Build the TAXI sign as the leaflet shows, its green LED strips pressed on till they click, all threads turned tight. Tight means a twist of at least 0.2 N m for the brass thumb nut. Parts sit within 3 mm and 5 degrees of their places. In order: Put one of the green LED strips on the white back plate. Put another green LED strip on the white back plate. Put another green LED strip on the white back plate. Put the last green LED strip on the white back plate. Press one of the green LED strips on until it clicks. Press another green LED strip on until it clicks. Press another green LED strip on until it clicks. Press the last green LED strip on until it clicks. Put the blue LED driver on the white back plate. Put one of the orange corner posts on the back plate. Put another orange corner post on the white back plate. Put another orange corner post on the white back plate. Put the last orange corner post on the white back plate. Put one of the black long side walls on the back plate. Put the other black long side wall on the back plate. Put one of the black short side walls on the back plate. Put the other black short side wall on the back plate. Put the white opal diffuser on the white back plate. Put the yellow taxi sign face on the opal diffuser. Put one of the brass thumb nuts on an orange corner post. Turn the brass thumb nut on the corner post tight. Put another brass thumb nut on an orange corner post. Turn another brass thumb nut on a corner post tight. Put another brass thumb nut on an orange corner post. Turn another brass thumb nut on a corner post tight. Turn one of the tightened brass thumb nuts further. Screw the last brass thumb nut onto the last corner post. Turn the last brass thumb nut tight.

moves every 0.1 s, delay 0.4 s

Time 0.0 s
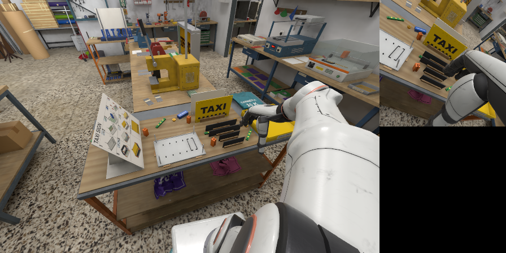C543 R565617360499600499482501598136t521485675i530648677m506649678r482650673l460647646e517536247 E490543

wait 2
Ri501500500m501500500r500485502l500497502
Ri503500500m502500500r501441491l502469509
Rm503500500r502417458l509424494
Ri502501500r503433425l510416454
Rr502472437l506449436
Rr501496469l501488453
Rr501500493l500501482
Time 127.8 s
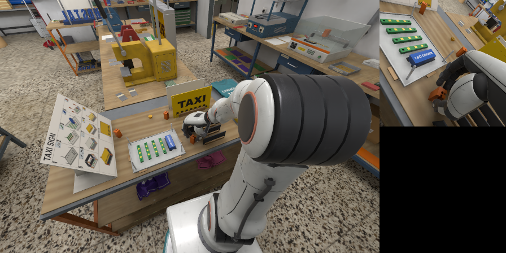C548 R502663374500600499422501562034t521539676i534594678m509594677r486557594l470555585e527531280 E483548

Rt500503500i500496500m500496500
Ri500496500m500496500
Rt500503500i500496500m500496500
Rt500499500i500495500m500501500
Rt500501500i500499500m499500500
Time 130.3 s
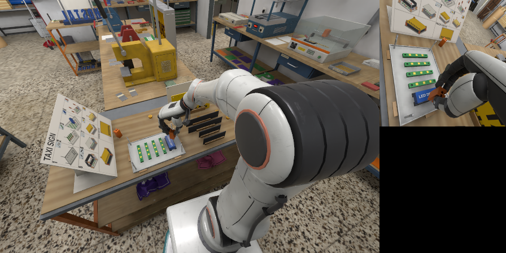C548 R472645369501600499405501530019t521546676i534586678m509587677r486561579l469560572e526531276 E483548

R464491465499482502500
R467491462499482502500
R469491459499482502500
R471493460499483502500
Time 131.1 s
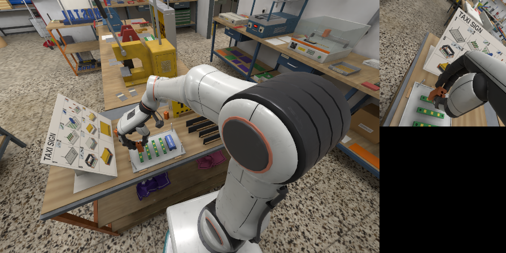C548 R438637342500600500403500475019t521546676i534586678m509587677r486561579l469560572e523531278 E483548

R499506496499499501500
hold
hold
hold
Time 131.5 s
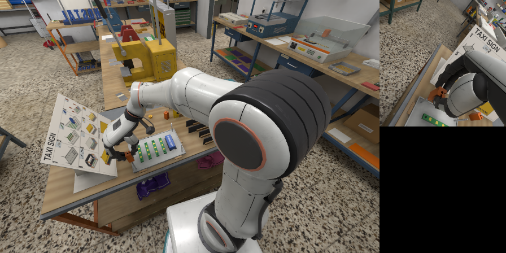C548 R431640332500600499409500460019t521546676i534586678m509587677r486561579l469560572e520531279 E483548

hold
hold
R502499500
hold
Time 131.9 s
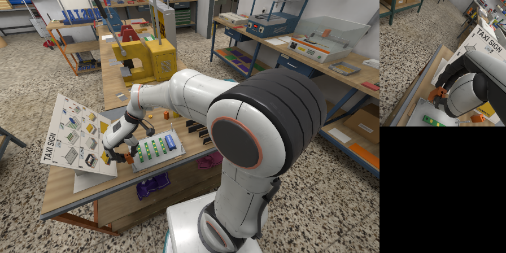C548 R430641331499600498409499459019t521546676i534586678m509587677r486561579l469560572e519532280 E483548

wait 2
R501503500501502501500
R502506499502503501500
R502507499
R501506499
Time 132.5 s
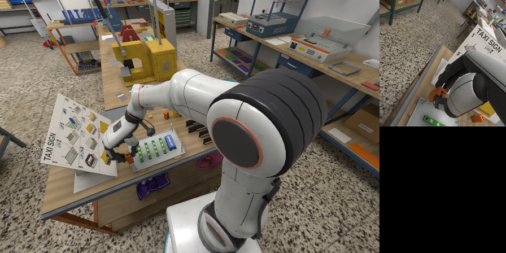C548 R430641331499600498409499459019t521546676i534586678m509587677r486561579l469560572e519531280 E483548

hold
hold
R501499500
hold
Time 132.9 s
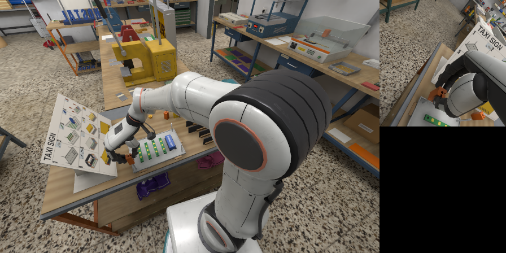C548 R431644331498600500408499462019t521546676i534586678m509587677r486561579l469560572e520531279 E483548

R501501500
R502511501
R502522501
R501528501
R501529501
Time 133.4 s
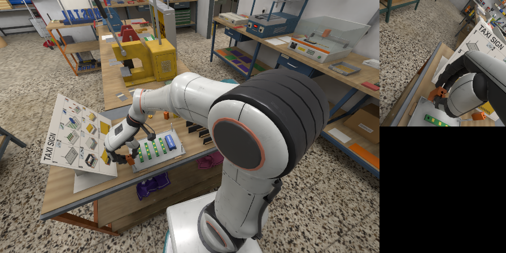C548 R430644331498600500408499462019t521546676i534586678m509587677r486561579l469560572e520531280 E483548

R502523500
R502515500501500500500
R502510500
R501507500m499493497
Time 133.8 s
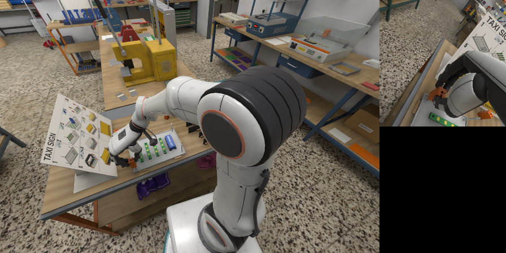C548 R431654332499600500408499461019t522546676i534586678m509587678r486561579l469560572e516532283 E483548

R501504500
hold
hold
Rt501507498i500497499m500495498
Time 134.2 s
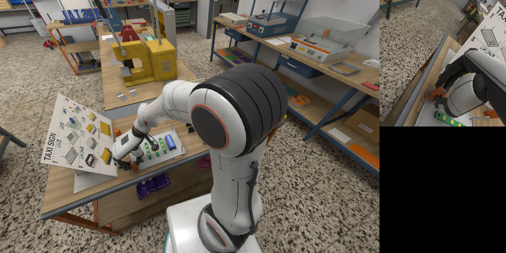C548 R431661331499600500408499462019t522546676i534587678m509587678r486561579l469560572e513533287 E483548

Rt500503500i500499500m500498500
Rt500499500i500501500m500501500
Rt500499500i500501500m500501500
Rt500498500i500502500m500502500
Rt500498500i500502500m500502500
Rt500497500i500503500m500503500
Rm500503500r500499502l500499502
R501499500t500498500i500502500r500498506l501497504
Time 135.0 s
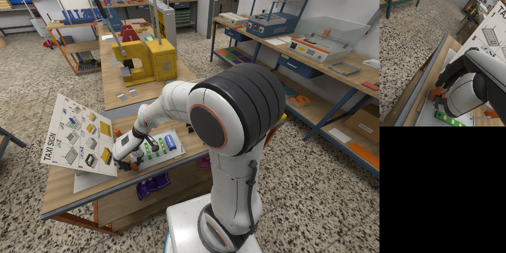C548 R431662331499600500408499462023t522544676i534588678m509588678r486561579l469560572e513533287 E483548

Rm500502500r500498505l501497508
Rt500499500i500501500m500501500r500498509l501499504
Rt500499500l500500502
Rr500499506l500500502
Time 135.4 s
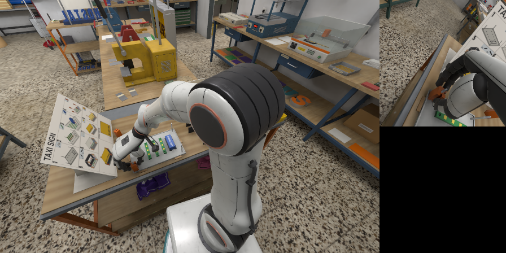C548 R431662331499600500408499462029t522541676i534591678m509592678r486560581l468559574e513533287 E483548

hold
Rr500500503l501500502
R501497500l501500502
R501487500l500500502
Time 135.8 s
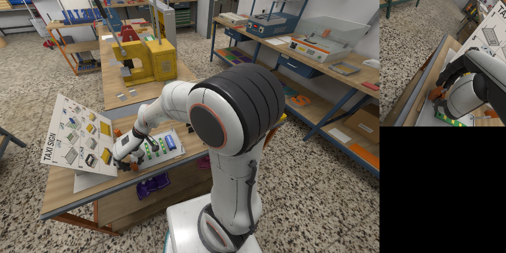C548 R431662332499600500408499462031t522541676i534592678m509593678r486557591l469557579e513533288 E483548

R500474501l500500502
R497463506500503500500l500499502
R492461512499506500500t500498500i500502500m500501500l501499501
R484470523499510500500l501499501
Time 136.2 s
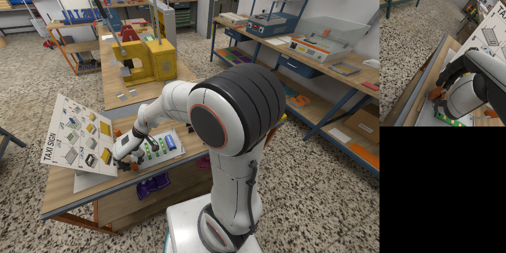C548 R431661331499600500408499462031t521540676i534593678m509593678r486557594l470557582e513533287 E483548

R477484533500514499500
R473496538500516499500
R472502539500517500500
R472506539500517501500
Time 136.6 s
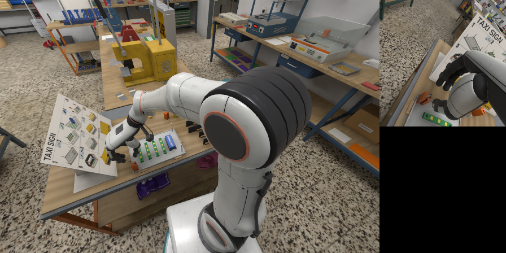C548 R428646336499600500405499468033t521539676i534594678m509593678r486557594l470556584e517532283 E483548

R472506539501518501500
R473505539502518501500
R473504539502517501500
R472505539501517501500
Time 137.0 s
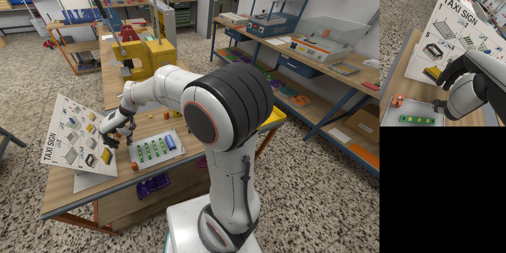C548 R416645352501600499400501491035t521538676i534594678m509594678r486557594l470555585e511534290 E483548

R472507538501517501500
R475510535502515501500
R480512529502513501500
R487515519502509501500
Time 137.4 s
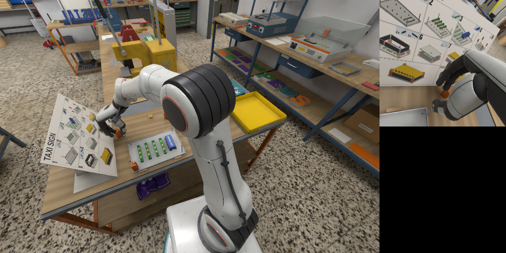C548 R403647369501600498402502517035t521538676i534594678m509594678r486557594l470555585e502539299 E483548

R493516509502504501500
R498510503
hold
hold
